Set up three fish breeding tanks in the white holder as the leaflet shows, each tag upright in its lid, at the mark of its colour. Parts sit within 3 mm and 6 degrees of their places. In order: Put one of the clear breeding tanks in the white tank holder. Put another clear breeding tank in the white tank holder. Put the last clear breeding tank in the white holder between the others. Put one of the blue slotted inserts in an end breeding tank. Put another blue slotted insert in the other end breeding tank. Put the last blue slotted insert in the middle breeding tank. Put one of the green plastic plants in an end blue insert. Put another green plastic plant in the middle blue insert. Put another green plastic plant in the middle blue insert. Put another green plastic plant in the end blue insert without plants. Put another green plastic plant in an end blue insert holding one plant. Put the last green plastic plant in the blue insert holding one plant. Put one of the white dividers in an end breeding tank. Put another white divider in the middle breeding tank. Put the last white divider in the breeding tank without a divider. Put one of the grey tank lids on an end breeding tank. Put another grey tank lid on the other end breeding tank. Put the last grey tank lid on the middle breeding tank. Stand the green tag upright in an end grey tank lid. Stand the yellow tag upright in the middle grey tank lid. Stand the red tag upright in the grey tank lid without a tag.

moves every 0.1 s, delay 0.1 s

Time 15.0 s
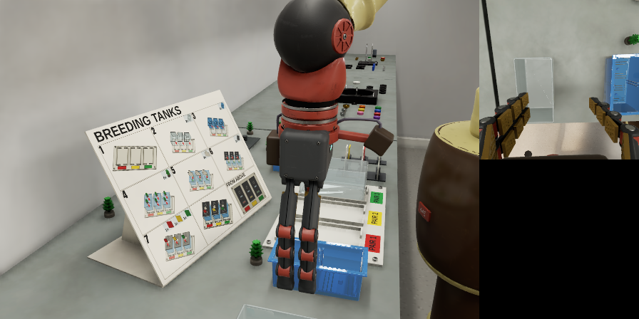C520 R518579371501600501528499596099e589467437

R495524479
R498522491
R501513499
hold
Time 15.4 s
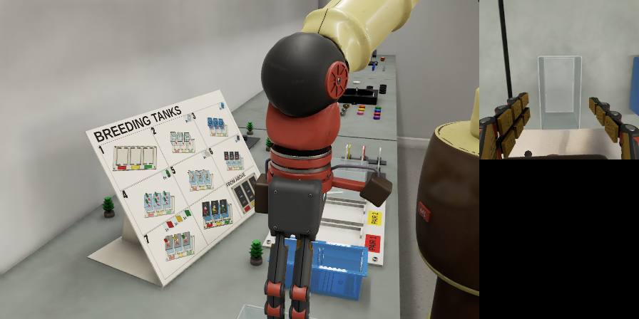C520 R515589360501600501528499596099e585480429

hold
hold
R500506502500501500500
R499514503500502501500
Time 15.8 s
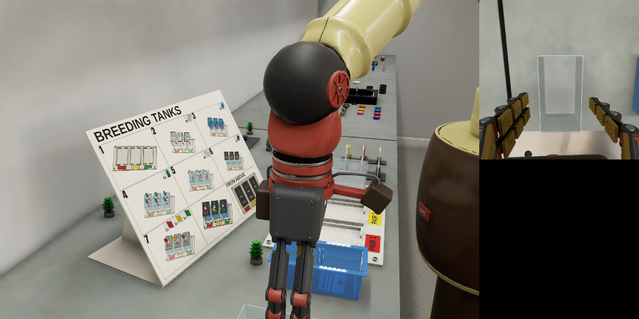C520 R515590360500600500528500596099e585480429

R500521504500502501500
R501521502
R502518502
R502513501
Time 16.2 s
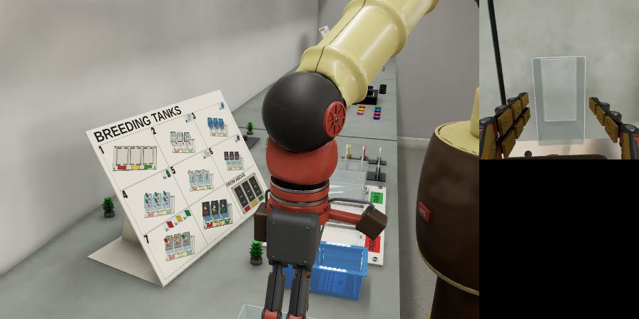C520 R514599361500600500530500595099e583485428

R502506502
hold
R501497501499501500500
R501498501
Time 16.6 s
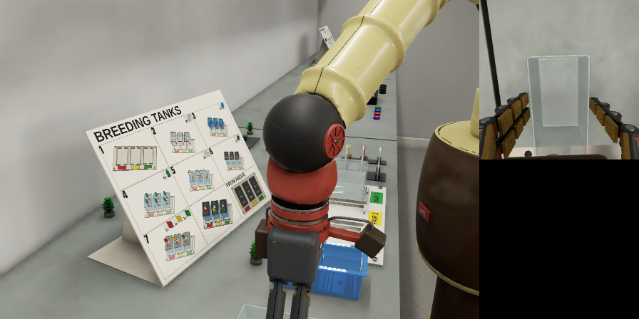C520 R515602361499600500530500595099e583486427

R501498501500500500500
R501498501500500500480
hold
hold
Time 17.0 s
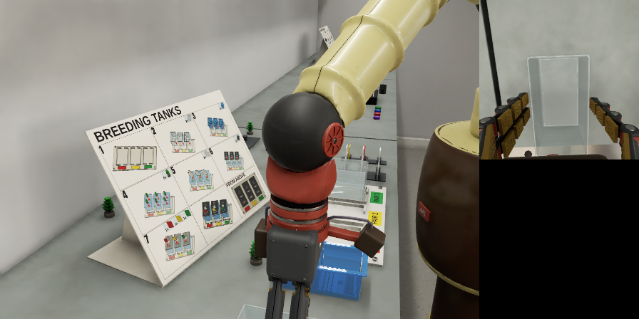C520 R514602361500600500531500595099e583486427

hold
hold
hold
hold
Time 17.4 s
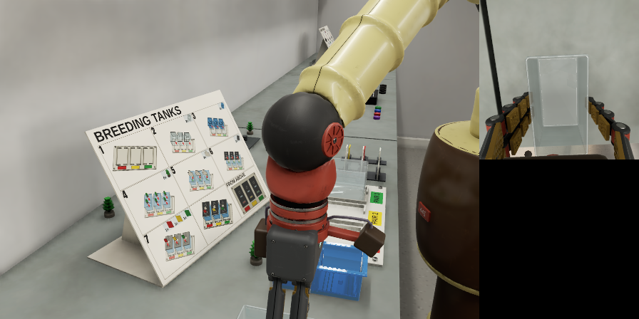C520 R515602361500600500531500595085e583486427

hold
R501498501500500501492
hold
hold
hold
